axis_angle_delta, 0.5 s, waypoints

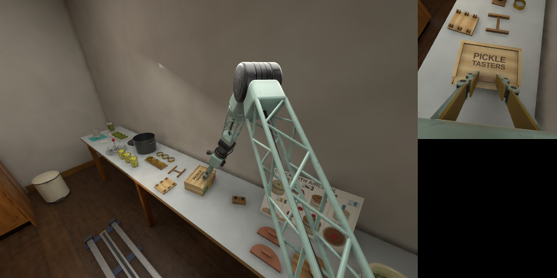R 897 226 109, 19 38 -91, 89 -45 0, 54. Base. Head 0 27. Camera 72 210 830, 89 0 -45, 0 -100 0

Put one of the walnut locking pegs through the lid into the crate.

position: -0.1 -0.1 1.2; rotation: 0.92 -0.32 0.21 0.1; gripper: 6.0
base: 0.0 0.0 0.0
